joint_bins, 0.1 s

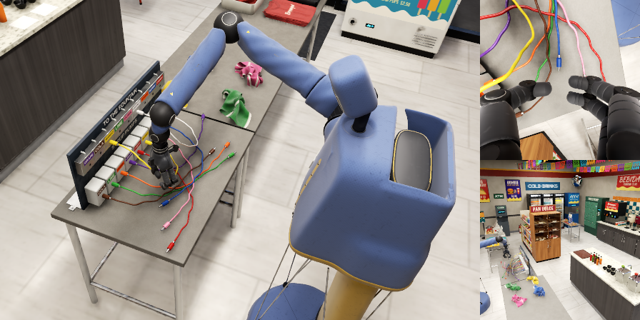R joints 108 20 -120 105 -62 9 25, 732 -25 168, 1 1 -100, -85 53 -1, 25, tips 0 -25 159, 15 23 160, -15 23 160. Torso joints 762. Base. Camera 150 1082 1547, 16 -69 -71, -95 -30 8

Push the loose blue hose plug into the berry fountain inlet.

122 128 125 126 135 121 124 42 128 128 128 128 128 128 128 128 128 128 128 128 128
